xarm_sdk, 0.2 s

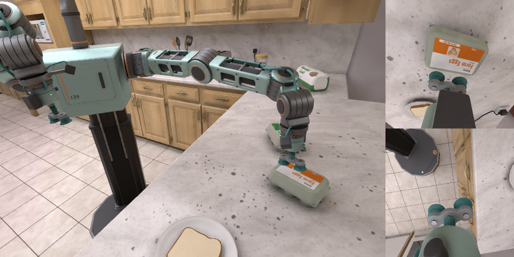R 461 -9 275, -1 12 -99, 63 77 8, 40. L 656 618 112, 10 8 -99, 88 46 13, 40. Camera 1056 246 517, -86 18 -48, 24 97 -6
right.set_servo_cartesian([460.6, -9.1, 275.5, 175.3, -4.8, 141.4])
right.set_gripper_position(850)
left.set_servo_cartesian([656.1, 618.1, 112.4, 172.8, -1.2, 117.5])
left.set_gripper_position(850)

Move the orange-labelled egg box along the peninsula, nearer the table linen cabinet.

right.set_servo_cartesian([460.7, -9.6, 275.4, 175.2, -4.8, 141.4])
left.set_servo_cartesian([652.5, 626.0, 111.0, 173.2, -2.1, 115.5])
